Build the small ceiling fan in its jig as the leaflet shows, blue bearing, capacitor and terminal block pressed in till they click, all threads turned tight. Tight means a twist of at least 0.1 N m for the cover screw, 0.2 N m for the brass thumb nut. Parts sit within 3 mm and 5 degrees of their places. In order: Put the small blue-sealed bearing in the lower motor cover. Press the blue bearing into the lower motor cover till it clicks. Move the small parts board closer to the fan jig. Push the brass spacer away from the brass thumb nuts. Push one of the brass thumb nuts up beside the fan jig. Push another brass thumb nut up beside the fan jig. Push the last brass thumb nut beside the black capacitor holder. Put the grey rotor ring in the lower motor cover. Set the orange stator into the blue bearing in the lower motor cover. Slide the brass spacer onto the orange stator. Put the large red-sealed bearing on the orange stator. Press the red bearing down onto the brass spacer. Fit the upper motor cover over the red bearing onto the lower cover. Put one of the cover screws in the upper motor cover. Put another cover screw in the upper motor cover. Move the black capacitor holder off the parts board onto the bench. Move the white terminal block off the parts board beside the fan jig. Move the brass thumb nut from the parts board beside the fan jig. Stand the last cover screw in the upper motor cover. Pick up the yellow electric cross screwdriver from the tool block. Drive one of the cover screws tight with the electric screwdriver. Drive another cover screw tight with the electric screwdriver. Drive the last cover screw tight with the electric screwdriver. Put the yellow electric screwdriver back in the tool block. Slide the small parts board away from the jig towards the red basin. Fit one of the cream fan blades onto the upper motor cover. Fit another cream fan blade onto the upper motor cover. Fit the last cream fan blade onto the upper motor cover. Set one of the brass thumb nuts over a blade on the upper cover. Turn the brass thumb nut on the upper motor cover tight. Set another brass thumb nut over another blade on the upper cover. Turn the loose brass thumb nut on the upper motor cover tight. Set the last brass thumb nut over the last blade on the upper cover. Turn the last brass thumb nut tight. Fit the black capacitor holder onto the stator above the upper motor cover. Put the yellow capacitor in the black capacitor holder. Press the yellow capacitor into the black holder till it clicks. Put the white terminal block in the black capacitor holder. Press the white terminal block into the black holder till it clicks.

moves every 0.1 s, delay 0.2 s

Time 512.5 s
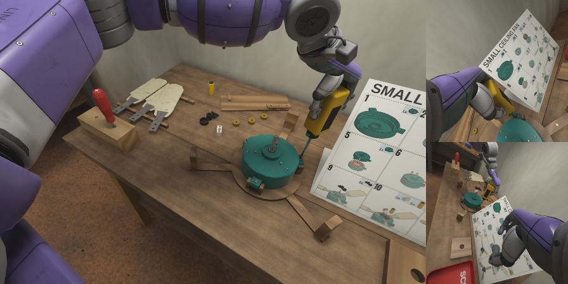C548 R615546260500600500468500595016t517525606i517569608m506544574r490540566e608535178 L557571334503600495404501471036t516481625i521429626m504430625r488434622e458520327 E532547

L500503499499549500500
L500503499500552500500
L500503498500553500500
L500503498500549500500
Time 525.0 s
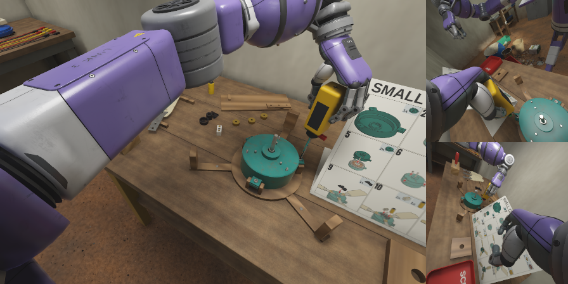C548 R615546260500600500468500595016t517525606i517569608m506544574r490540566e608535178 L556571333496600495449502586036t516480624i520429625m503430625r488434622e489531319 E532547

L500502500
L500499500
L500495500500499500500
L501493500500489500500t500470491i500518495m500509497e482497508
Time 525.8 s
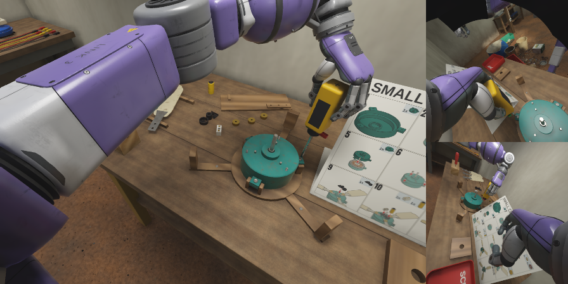C548 R615546260500600500467500595016t517525606i517569608m506544574r490540566e608535178 L556569333495600495437501578036t514480624i521429625m504429625r488434622e483530322 E532547

L500498499500448499500
L500497500500450499500e468478502
L500498500499453498500t502470491
L501498500500456498500
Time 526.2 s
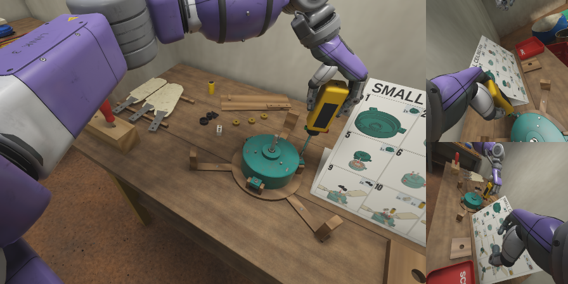C548 R615546260500600500467500595016t517525606i517569608m506544574r490540566e608535178 L556569334499600494402500518036t514480624i521429625m503429625r488434622e462527327 E532547

L500499500500455499500e502486498
L501498500500454500500
L501499500499451500500
L500498501500446500500
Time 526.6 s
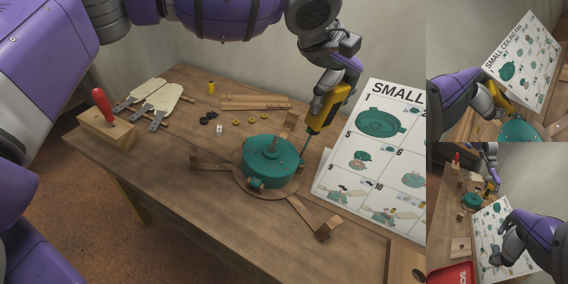C548 R615545260500600500468500595016t517525606i517569608m506544574r490540566e608535178 L556569334504600495411501454036t514480624i521429625m503429625r488434622e457519327 E532547

L500499501500445500500t503470492e541489490
L500498501500445500500
L499499500500445501500e551489481
L499500499500444501500
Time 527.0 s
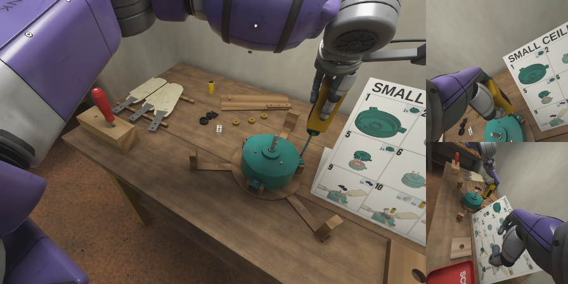C548 R615545260500600500468500595016t517525606i517569608m506544574r490540566e608535178 L557569334507600498465501406036t514481624i521429625m503429625r488434622e470515324 E532547

L499498499500450501500t502471492i499517496
L499499498500459501500e537505482
L499499499500474501500
Lt502473493i500516496m501508498e510498493
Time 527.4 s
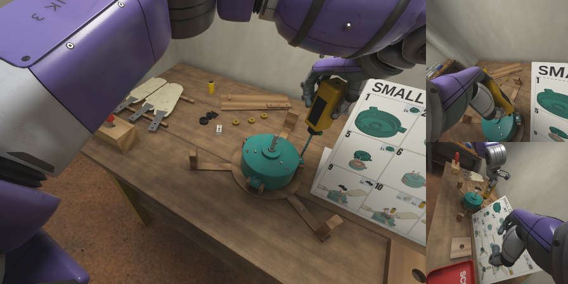C548 R615545260500600500468500595016t517525606i517569608m506544574r490540566e608535178 L556569334507600504540501408036t515481625i521429625m503429625r488434622e489513316 E532547

Lt502474493i500515496
L500499500500500500500t502475494r501503499
Li499514496m500507498
Lt502476494r500502499
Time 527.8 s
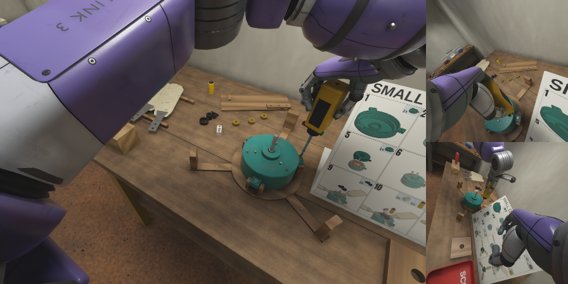C548 R615546260500600500467500595016t517525606i517569608m506544574r490540566e608535178 L556569334505600505560501420037t515481625i521429626m504429625r488434622e495514313 E532547

hold
Lt502474493i499515496
Lt502471492i499517496m500509498
Lt503469491i499518495m500509497
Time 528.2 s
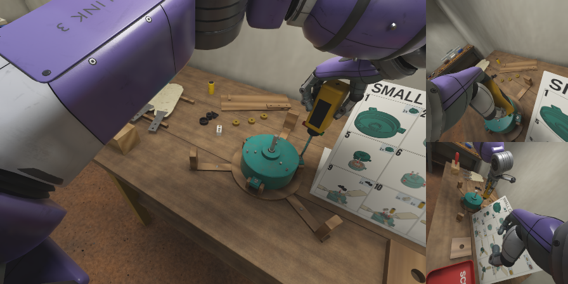C548 R615546260500600500467500595016t517525606i517569608m506544574r490540566e608535178 L556569334505600505560501420037t515481625i521429626m504429626r488434621e495514313 E532547

hold
L500500499t502471492
L500503499i500517495
L500505499501500499500t502472492
